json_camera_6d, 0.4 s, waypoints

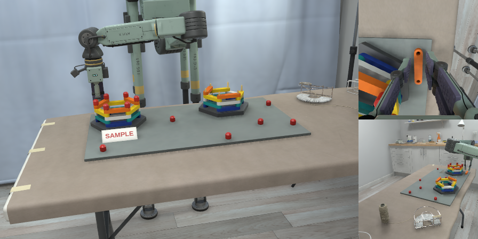R -301 -58 1356, 4 93 35, -20 -34 92, 27. Base. Camera 470, -4 -93 -36
{"arm": {"position": [-0.301, -0.058, 1.356], "rotation": [-0.980, 0.109, -0.168, -0.196, -0.339, 0.920], "gripper": 0.027}, "base": [0.000, 0.000, 0.000]}

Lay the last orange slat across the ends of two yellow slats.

{"arm": {"position": [-0.300, -0.044, 1.362], "rotation": [-0.979, 0.110, -0.170, -0.198, -0.337, 0.921], "gripper": 0.027}, "base": [0.000, 0.000, 0.000]}
